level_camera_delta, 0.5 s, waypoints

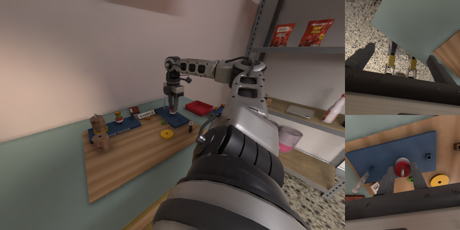R 3 265 550, 0 100 0, 58 0 -81, 32. L -390 60 -6, 0 100 0, 43 0 90, 110. Base. Head -65 30. Camera 347, 0 50 87, 100 0 0

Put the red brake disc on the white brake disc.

R500512500500500500488 B500500500
